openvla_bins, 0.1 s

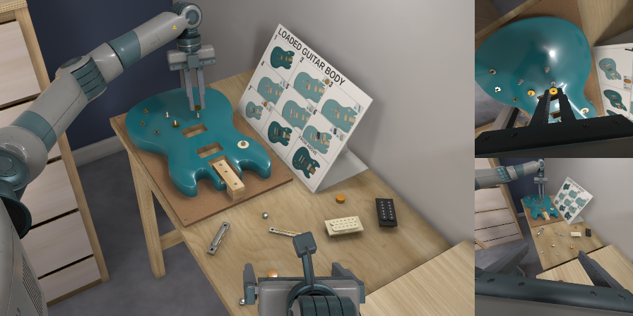R 88 181 863, -3 -4 100, 100 -1 3, 128. L -117 -154 1587, 9 90 43, 97 -17 16, 20. Base. Camera 1101, -1 -72 -70

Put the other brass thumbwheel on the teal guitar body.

128 128 128 128 128 128 255 128 128 128 128 128 128 29 128 128 128
